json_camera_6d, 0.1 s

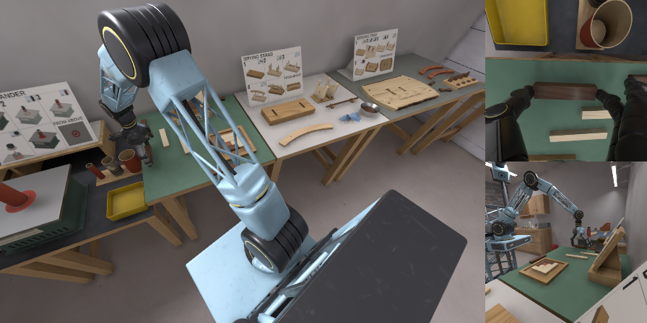R -472 -48 910, 0 59 81, -37 -75 55, 114, tips 0 -71 176, 30 109 169, 0 66 178, -30 108 169. Base. Camera 748, 0 -61 -79
{"arm": {"position": [-0.472, -0.048, 0.910], "rotation": [-0.931, 0.293, -0.218, -0.365, -0.754, 0.546], "gripper": 0.114, "thumb": [0.000, -0.071, 0.176], "index": [0.030, 0.109, 0.169], "middle": [0.000, 0.066, 0.178], "ring": [-0.030, 0.108, 0.169]}, "base": [0.000, 0.000, 0.000]}

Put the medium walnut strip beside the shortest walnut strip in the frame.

{"arm": {"position": [-0.438, -0.062, 0.903], "rotation": [-0.931, 0.294, -0.217, -0.365, -0.752, 0.548], "gripper": 0.099, "thumb": [0.000, -0.059, 0.177], "index": [0.030, 0.101, 0.174], "middle": [0.000, 0.046, 0.178], "ring": [-0.030, 0.100, 0.174]}, "base": [0.000, 0.000, 0.000]}
